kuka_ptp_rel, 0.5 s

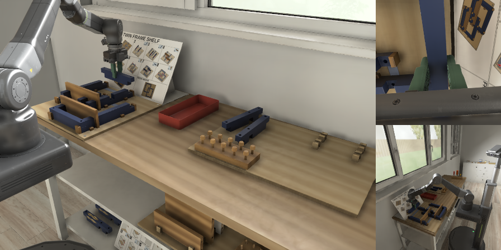R joints -29 63 48 1 67 -62, 687 277 105, 0 3 -100, 100 1 0, 24. Torso joints 475. Base. Camera -293 -989 609, 69 58 -44, 64 -77 0

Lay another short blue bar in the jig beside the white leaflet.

PTP_REL {A1 -0.85, A2 1.78, A3 -0.01, A4 1.60, A5 -2.59, A6 -0.41}
GRIP(0.0)
